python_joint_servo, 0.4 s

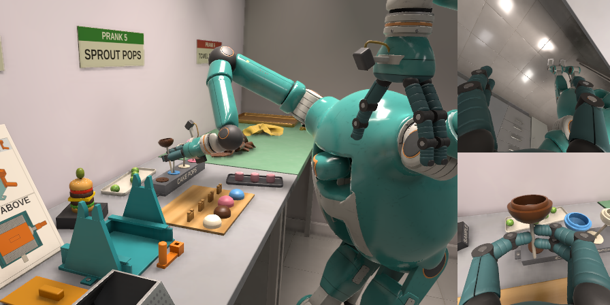R joints 140 56 -128 126 -127 101 56, 540 -295 969, 63 -68 -38, -73 -68 2, 1, tips 0 -11 129, 12 8 130, -12 8 130. L joints 46 135 -1 100 -44 103 -70, 345 398 1166, 0 0 -100, 0 -100 0, 126, tips 0 75 145, 12 -74 147, -12 -74 147. Torso joints 404. Base. Camera 758 812 1283, -35 -90 -26, -94 35 3
right.servo_j([2.445, 0.973, -2.235, 2.202, -2.209, 1.759, 0.978])
right.gripper.move(0.001)
right.move_thumb(0.000, -0.011, 0.129)
right.move_index(0.012, 0.008, 0.130)
right.move_middle(-0.012, 0.008, 0.130)
left.servo_j([0.811, 2.354, -0.014, 1.750, -0.761, 1.795, -1.218])
left.gripper.move(0.126)
left.move_thumb(0.000, 0.075, 0.145)
left.move_index(0.012, -0.074, 0.147)
left.move_middle(-0.012, -0.074, 0.147)
torso.move(0.404)
base.move(0.000, 0.000, 0.000)

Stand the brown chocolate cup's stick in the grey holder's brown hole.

right.servo_j([2.386, 0.855, -2.375, 2.125, -2.334, 1.851, 1.118])
right.gripper.move(0.000)
right.move_thumb(0.000, -0.007, 0.127)
right.move_index(0.012, 0.004, 0.128)
right.move_middle(-0.012, 0.004, 0.128)
left.servo_j([0.814, 2.355, -0.013, 1.748, -0.759, 1.798, -1.219])
